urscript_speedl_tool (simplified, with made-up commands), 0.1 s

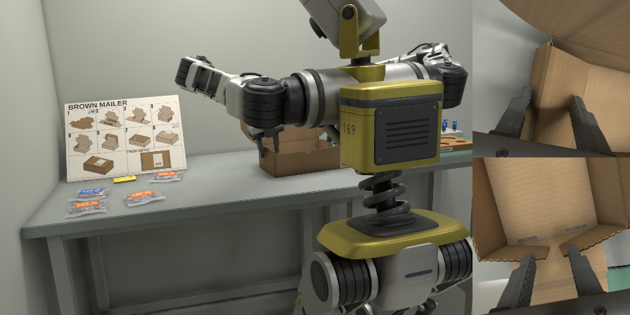R 320 301 1434, -20 98 -5, -26 -1 97, 38. L 92 317 1391, 11 94 32, 95 -19 25, 44. Base. Camera 386, -2 23 97, 100 7 0

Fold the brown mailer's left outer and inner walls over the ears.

right: speedl(in_tool([0.000, 0.000, 0.000, 0.00, 0.00, 0.00]), a=5)
right: rq_move(166)
left: speedl(in_tool([-0.022, -0.011, 0.062, 0.69, 0.37, 0.24]), a=5)
left: rq_move(156)
set_base([0.000, 0.000, 0.00])
